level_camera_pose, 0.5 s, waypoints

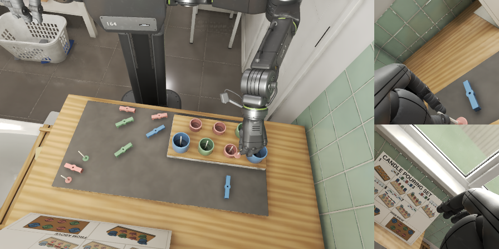R -191 206 324, -5 99 -10, -20 -11 -97, 81, tips 13 -10 103, 18 89 104, 3 90 105, -11 90 102, -24 88 86. L 195 574 238, 1 100 -7, -5 7 100, 0, tips 13 -32 104, 14 -45 105, 5 -37 61, -8 -34 54, -18 -33 49. Base. Camera 713, 5 87 48, 100 -6 0
R452551331495599490480489403081t500500500i500500500m500500500r500500500l500500500 L549644310501600493495507600000t500500500i500500500m500500500r500500500l500500500 B500500500

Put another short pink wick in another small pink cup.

R452551331495599490479489403081 L524641335500600494504506600000t500499500i500501500
